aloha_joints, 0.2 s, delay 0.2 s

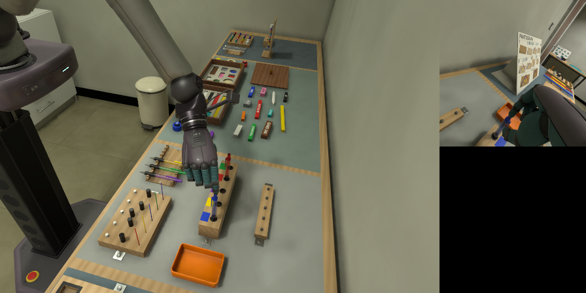R joints -2 56 0 90 92 -41 -32, 654 -106 153, 27 -12 -96, 35 -91 22, 9, tips 15 30 125, 16 64 125, 6 44 74, -10 40 66, -21 39 60. Torso joints 824. Base. Camera 752 -544 649, -16 75 -64, 97 25 5
[-0.039, 0.984, -0.007, 1.563, 1.614, -0.720, -0.551, 0.09, 0.015, 0.030, 0.125, 0.016, 0.064, 0.125, 0.006, 0.044, 0.074, -0.010, 0.040, 0.066, -0.021, 0.039, 0.060, 0.824, 0.000, 0.000, 0.000]

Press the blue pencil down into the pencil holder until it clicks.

[-0.029, 0.989, 0.003, 1.561, 1.630, -0.707, -0.581, 0.08, 0.015, 0.030, 0.125, 0.015, 0.063, 0.125, 0.006, 0.044, 0.074, -0.010, 0.041, 0.066, -0.021, 0.039, 0.060, 0.823, 0.000, 0.000, 0.000]
